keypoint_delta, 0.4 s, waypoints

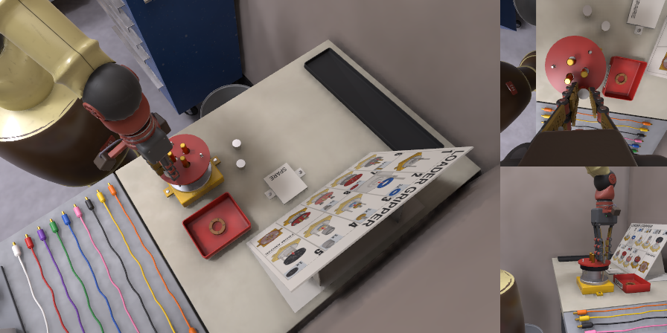R -221 634 284, 0 100 -1, 75 0 -67, 22. Base. Camera 784, -5 91 41, 100 5 0

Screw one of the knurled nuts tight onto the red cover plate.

R499500500535499493468499508 B500500500
